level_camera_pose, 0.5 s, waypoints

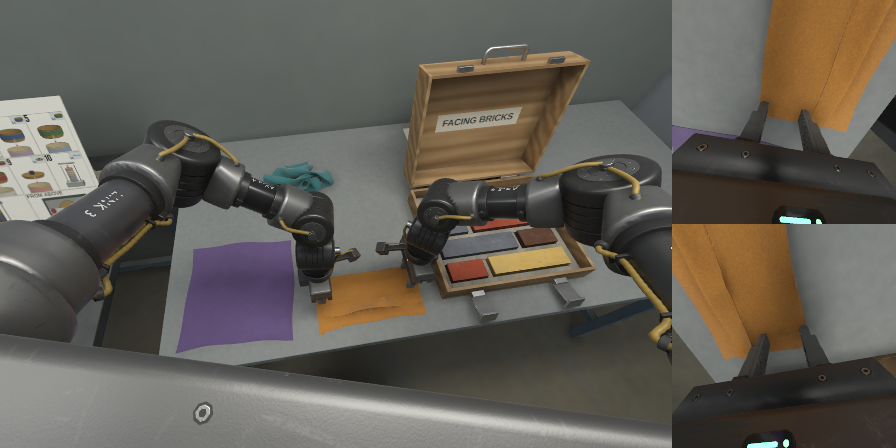R 186 759 332, -1 100 0, -16 0 99, 43. L -39 759 289, 0 100 0, 16 -1 -99, 43. Base. Head 7 57. Camera 777, 0 84 54, 100 0 0
R547690333499600500484500599043 L490690322500600500516499401043 B500500500 E500500

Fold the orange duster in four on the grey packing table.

R547691333 L490691322500600500516499401043 E501500
